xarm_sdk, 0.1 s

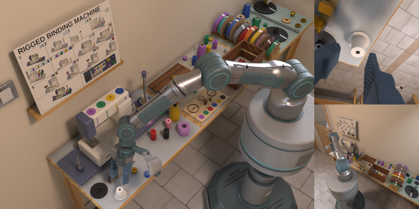R 137 748 97, -25 24 -94, -88 -45 12, 42. Base. Camera -546 1018 1341, 57 -36 -74, -53 -85 0
arm.set_servo_cartesian([136.8, 747.7, 96.5, 173.0, 19.1, -65.2])
arm.set_gripper_position(399)
base.move(0.0, 0.0, 0.0)

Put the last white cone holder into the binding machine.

arm.set_servo_cartesian([135.4, 750.9, 96.1, 172.7, 19.8, -65.8])
